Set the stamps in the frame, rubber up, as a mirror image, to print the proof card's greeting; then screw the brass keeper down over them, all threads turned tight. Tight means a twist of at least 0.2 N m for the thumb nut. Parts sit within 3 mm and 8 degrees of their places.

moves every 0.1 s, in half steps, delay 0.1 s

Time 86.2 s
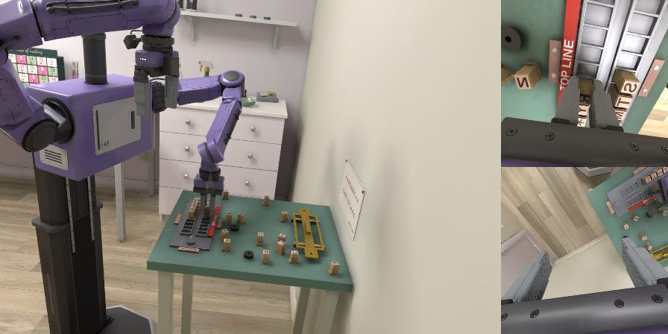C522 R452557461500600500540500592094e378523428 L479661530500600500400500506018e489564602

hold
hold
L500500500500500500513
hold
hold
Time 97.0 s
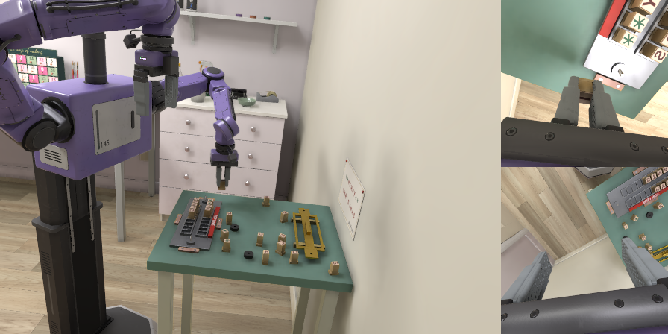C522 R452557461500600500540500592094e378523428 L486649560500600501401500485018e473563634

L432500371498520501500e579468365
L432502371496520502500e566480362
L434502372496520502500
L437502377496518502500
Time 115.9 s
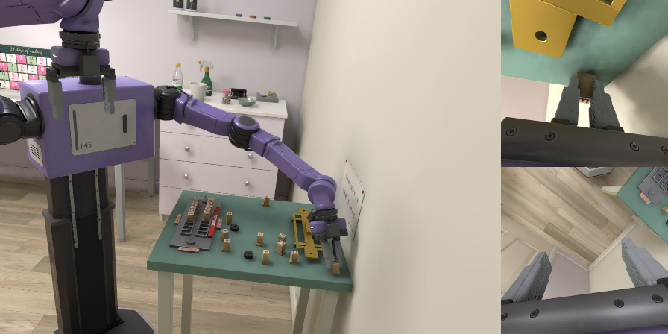C522 R420557440500600500570500571094e338523435 L576662472522586454597486519018e504592551

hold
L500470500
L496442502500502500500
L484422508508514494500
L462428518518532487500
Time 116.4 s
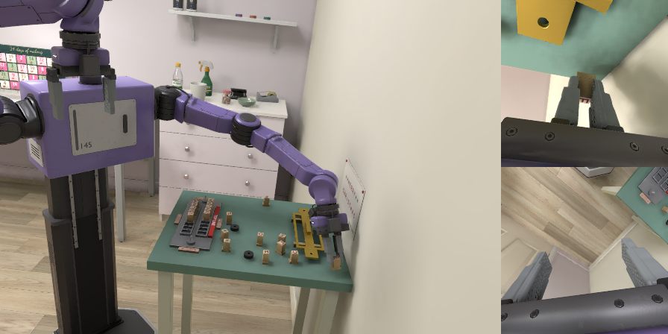C522 R420557440500600500570500571094e338523435 L576654473522586454597484517018e505587555

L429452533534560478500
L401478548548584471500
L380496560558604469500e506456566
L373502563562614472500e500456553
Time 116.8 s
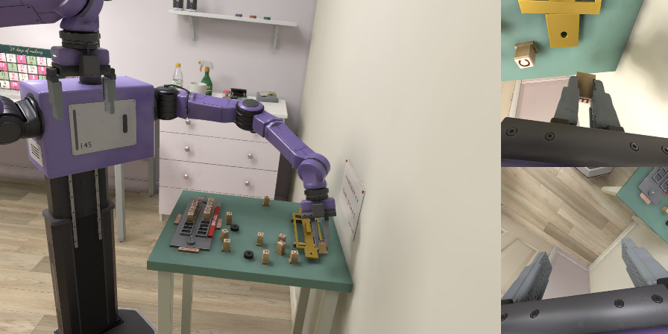C522 R420557440500600500570500571094e338523435 L561648480519593468590470469018e507578567

L371504564561620479500
L371504564559622484500
L369502565558622493500
L369502565556624498500
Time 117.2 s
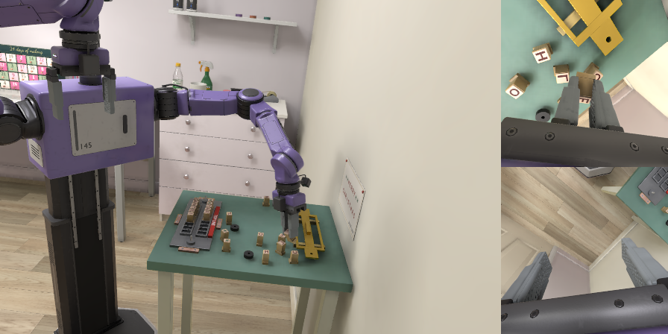C522 R420557440500600500570500571094e339523435 L538649490515598490541484410018e507571573

L369502565556624507500
L371500564555626514500
L371500564554624521500
L371498564553624529500
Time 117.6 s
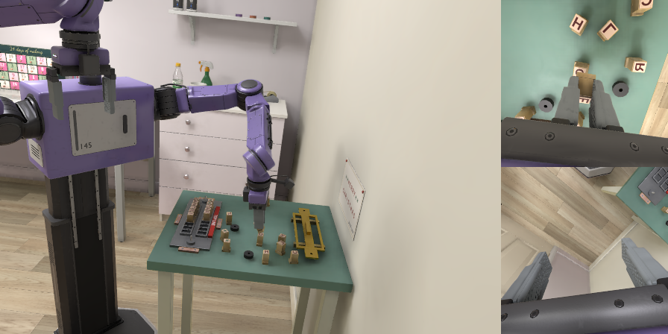C522 R420557440500600500570500571094e339523435 L516649501510599513468516407018e506563572

L369498565550622537500
L371496564549620544500
L371496564547616549500
L378496560544610552500
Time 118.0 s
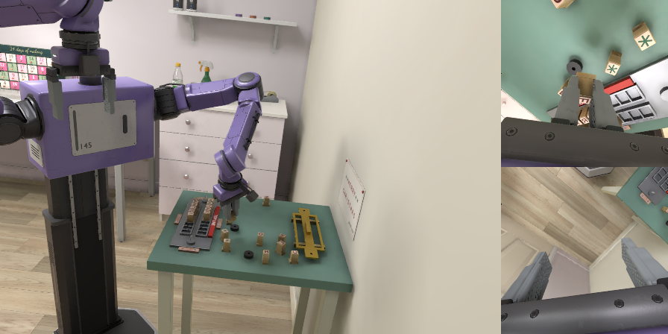C522 R420557440500600500570500571094e339523435 L493648512506593536411521459018e504557565

L400500550535588548500
L428504535526564538500
L459506521515536524500
hold
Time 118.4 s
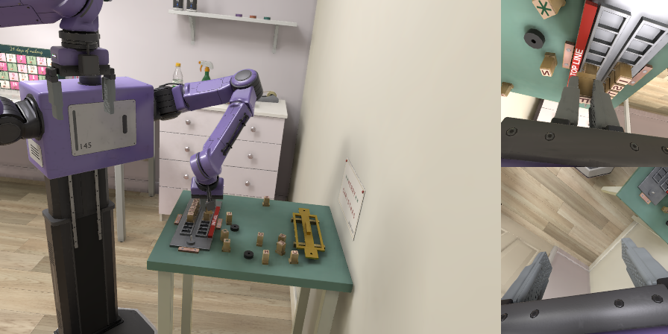C522 R420557440500600500570500571094e339523435 L479649519503587550400502503018e503556558

L495502503
hold
hold
L500504496504500500500
L499512494509500500500
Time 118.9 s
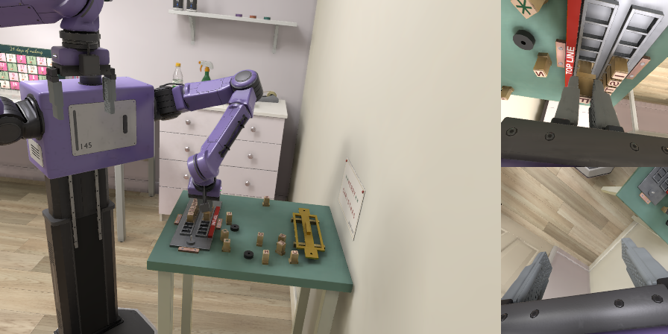C522 R420557440500600500570500571094e339523435 L478649520503586551400500505018e503556557

L499524494509500500500
L499532498
L500538500
L499542503
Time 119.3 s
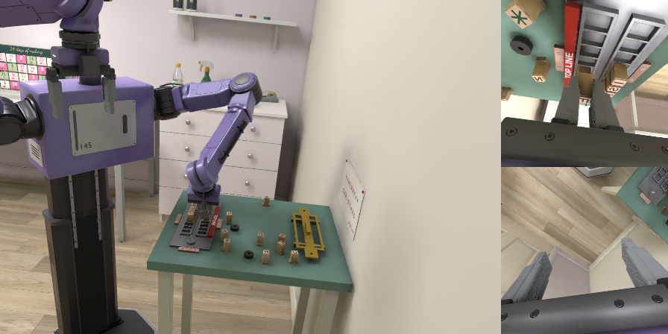C522 R420557440500600500570500571094e338523435 L478653519502584555400500505018e503559552

L500538500
L500532500
hold
L500510500
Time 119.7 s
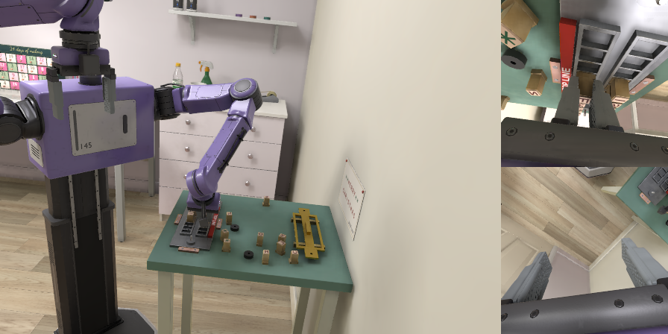C522 R420557440500600500570500571094e339523435 L478659519502584555400500505018e503562550

L500504500
hold
hold
L498498501500500500513
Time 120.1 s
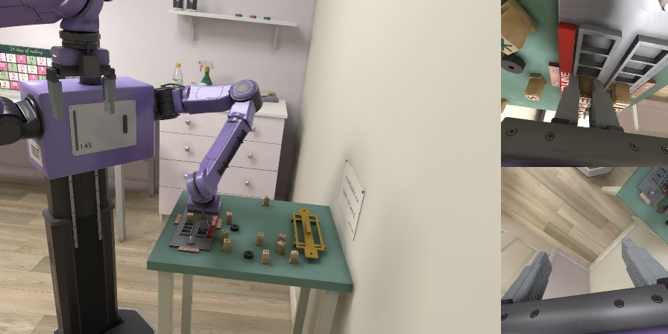C522 R420557440500600500570500571094e338523435 L478660519502584554400500505018e503563550

hold
L500500500
hold
hold
hold
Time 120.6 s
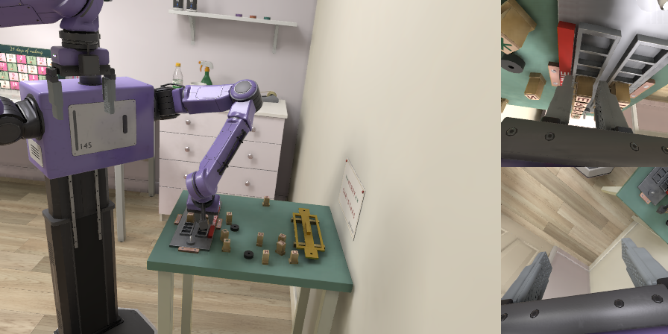C522 R420557440500600500570500571094e338523435 L478660519502584554400500505031e503563550

L500466500
L501438502
L514438511496498500500
L530464528491498500500
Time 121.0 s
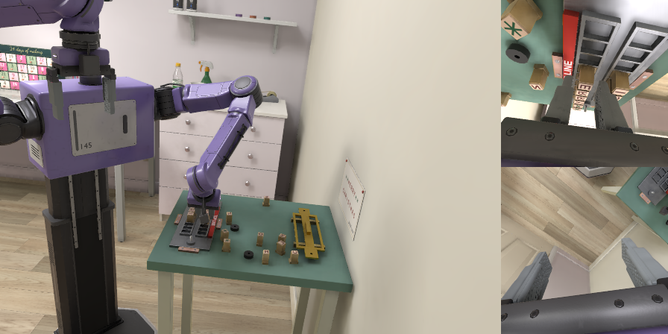C522 R420557440500600500570500571094e339523435 L479652519502584554400500505031e503558554

L560488554482498499500
L583498574475498498500
L598502589471496498500
L601502595469496499500e476532696
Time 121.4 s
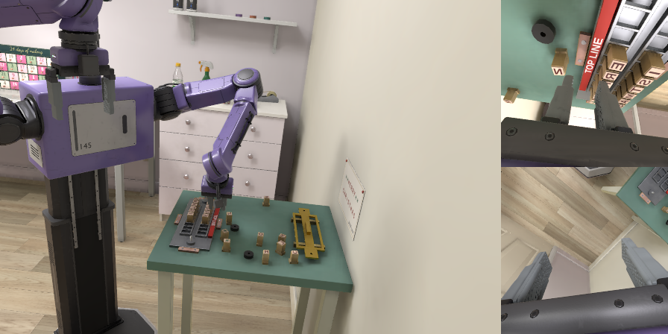C522 R420557440500600500570500571094e338523435 L492651531502591542400501503031e503556578

L596502588471496500500e462556685
L586502582473496499500
L577502572478496499500
L563504557480498500500e424680621
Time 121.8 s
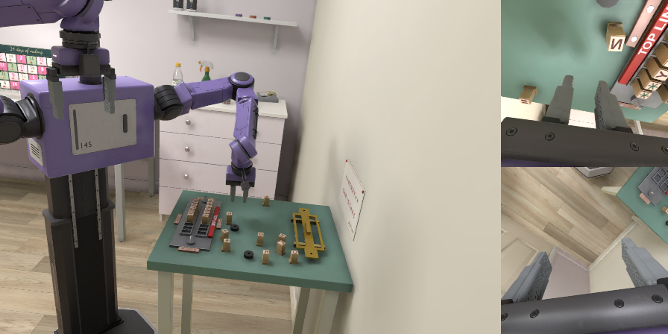C522 R420557440500600500570500571094e338523435 L508651546501597525400501500031e494570610

L554506546483500501500
L550506545485498500500
L557502557486496498500
L575500571481496498500
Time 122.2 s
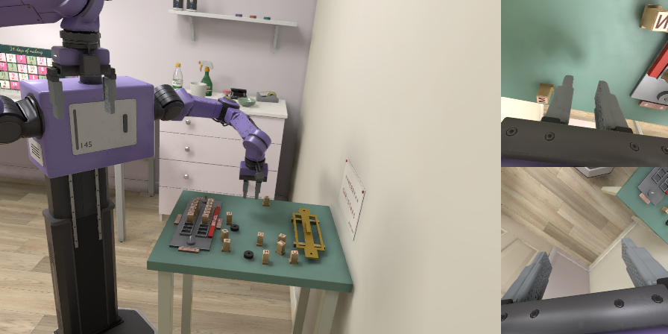C522 R420557440500600500570500571094e338523435 L517652553500599514400500499031e482595622

L582502579478496499500
L575510571480496500500
L553514553487496500500
L530510528
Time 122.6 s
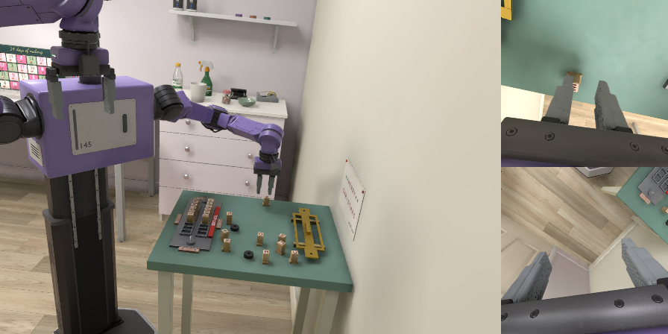C522 R420557440500600500570500571094e338523435 L530653565500600501400500497031e473603626

hold
L501500502500500500500
hold
hold
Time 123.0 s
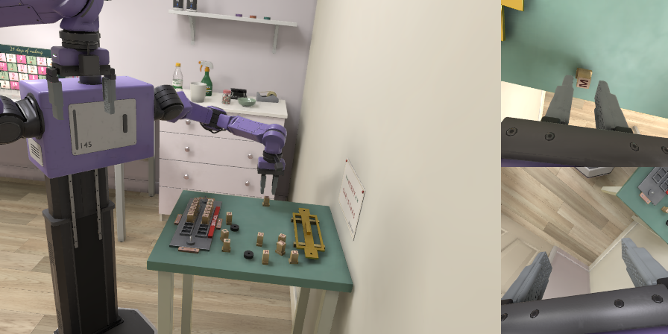C522 R420557440500600500570500571094e338523435 L531653566500600500400500496031e472603626

L501522502e497514497
L503544501
L502552499
L502546499
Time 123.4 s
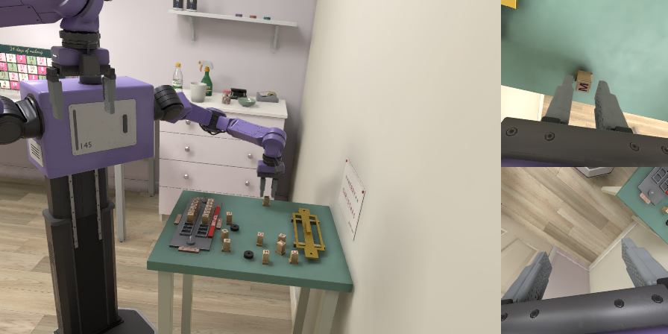C522 R420557440500600500570500571094e338523435 L531659567499600500400499496031e472606626

L500530500
hold
hold
hold
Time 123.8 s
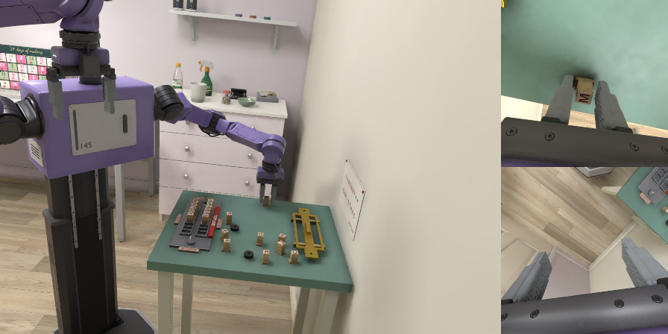C522 R420557440500600500570500571094e338523435 L531663567500600500400500496031e471607625

L500500500500500500469
hold
hold
hold
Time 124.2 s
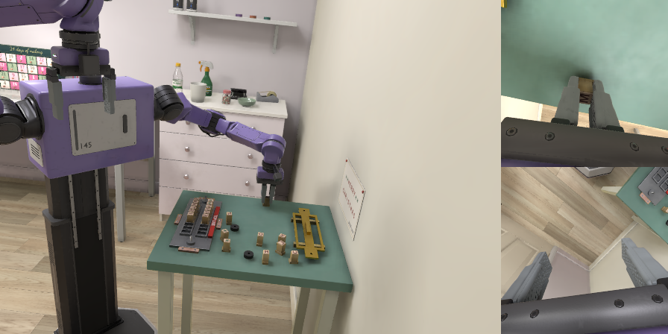C522 R420557440500600500570500571094e338523435 L531663567500600500400500496018e471607625

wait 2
L500470500
L497442497
L484424485500502500500
L468428469
L442448441500504500500
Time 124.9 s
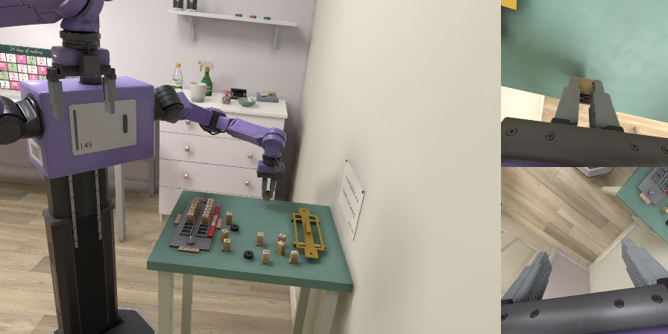C522 R420557440500600500570500571094e338523435 L530654565500600500400500497018e473603626

L419472419e517498488
L400490403500504500500e524502480
L395496396498504501500e535496475
L394498395498506501500e552478465
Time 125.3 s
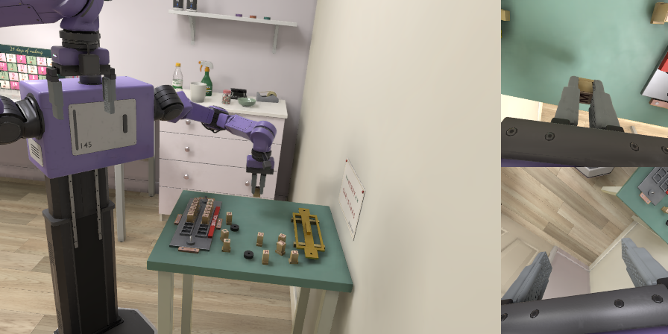C522 R420557440500600500570500571094e338523435 L516649551500600501400500499018e477602624

L398500397498506501500e571440458
L419500420e568420460
L450500455498500501500e556378470
L466500469e548338460
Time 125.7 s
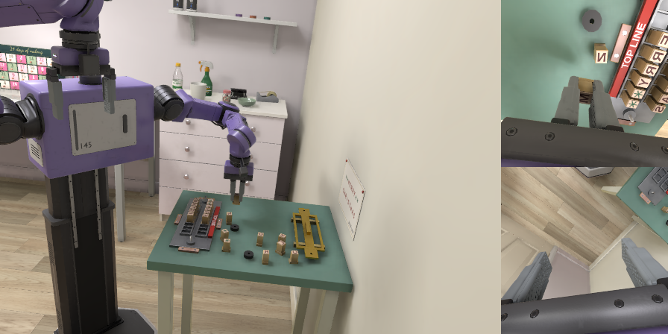C522 R420557440500600500570500571094e338523435 L500648535501600501400501502018e488588617

L468500469499500503500e544344447
L465502463e536388439
L465502463e526434446
L468500464496502502500e519456451
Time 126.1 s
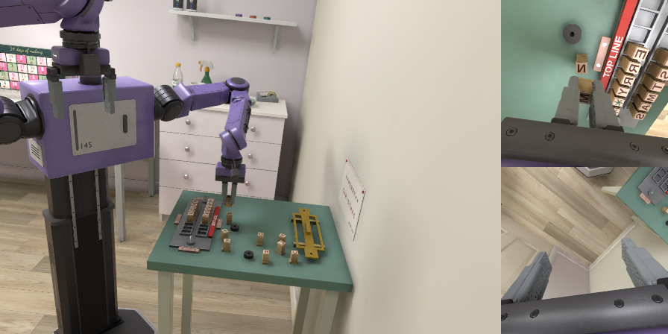C522 R420557440500600500570500571094e339523435 L494649530500600502400500502018e495566608

L453500451
L431500431498504501500
L423504423
L432506432498504501500
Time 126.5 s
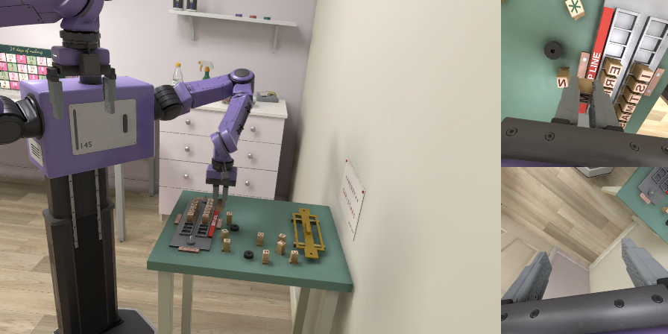C522 R420557441500600500570500571094e338523435 L485649521501600501400500504018e500556592

L455506455
L479504479
hold
hold
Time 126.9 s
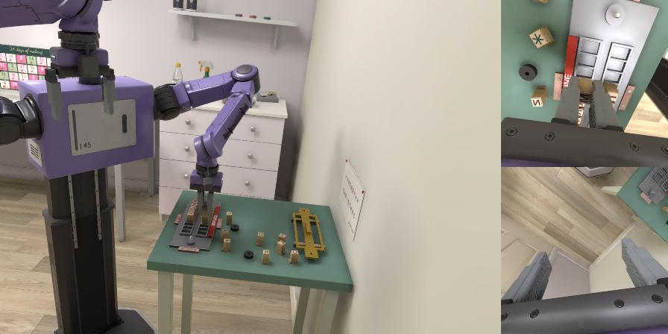C522 R420557440500600500570500571094e338523435 L478650513500600500400500505018e502555583

hold
hold
hold
hold
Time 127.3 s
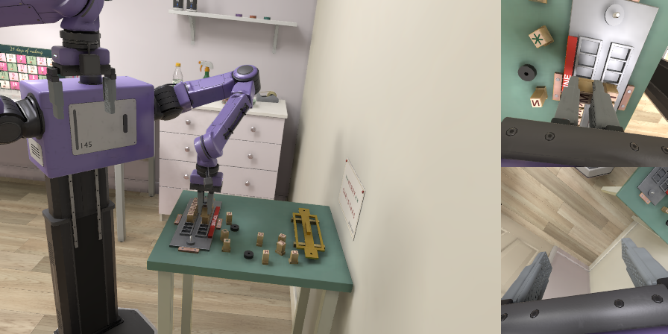C522 R420557440500600500570500571094e338523435 L478650514500600500400500505018e502555584

L500500500
hold
hold
hold
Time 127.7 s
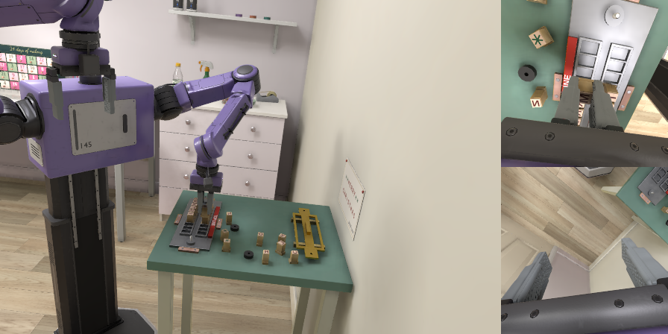C522 R420557440500600500570500571094e338523435 L478650514500600500400500505018e502555583

L499518498
L500538500
L500550500
L500548500
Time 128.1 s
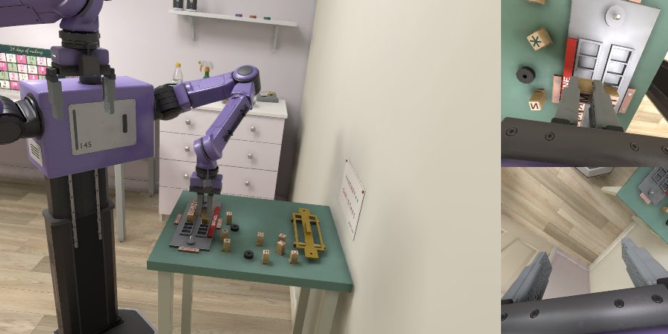C522 R420557440500600500570500571094e338523435 L478654513500600500400500505018e503556581

L500538500
L500530500
hold
L498512501
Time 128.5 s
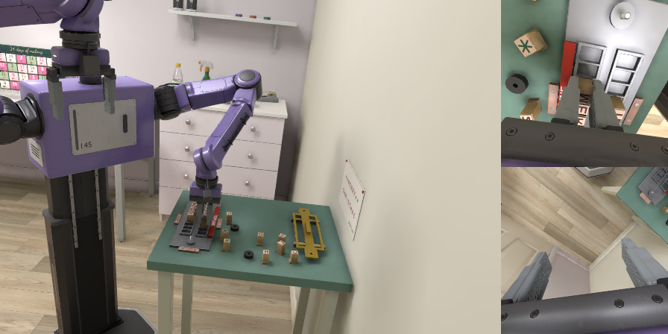C522 R420557440500600500570500571094e338523435 L478659513500600500400500505018e504558578

hold
hold
hold
L500498500500500500513
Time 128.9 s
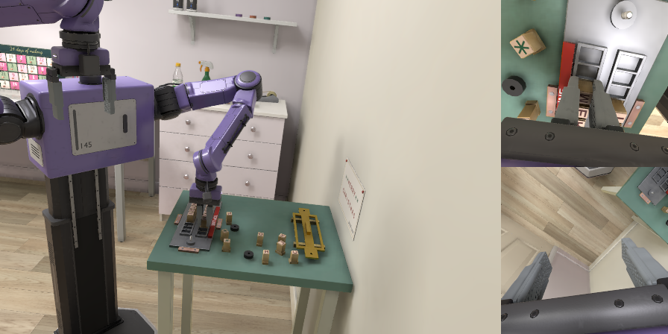C522 R420557440500600500570500571094e338523435 L478661513500600500400500505018e504559578

hold
hold
hold
L500500500
hold
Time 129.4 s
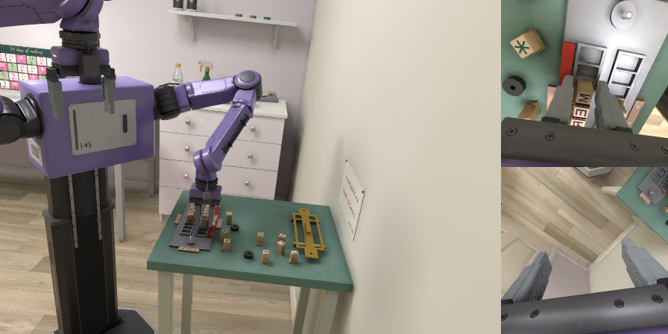C522 R420557440500600500570500571094e338523435 L478661513500600500400500505031e504559578

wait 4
L501500502
hold
hold
hold
L500470500
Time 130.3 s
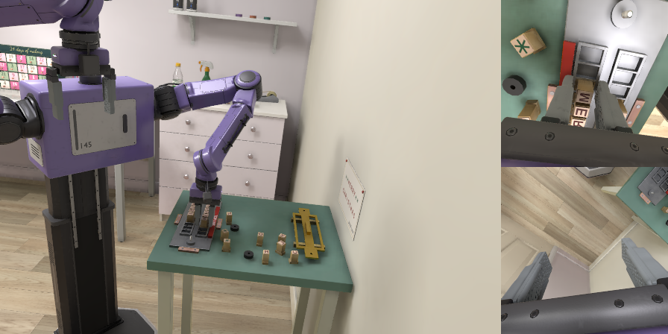C522 R420557440500600500570500571094e338523435 L478661514500600500400500505031e504559578

L501442497500504500500
L507442492500516500500
L518464487500532500500
L537486474500560500500
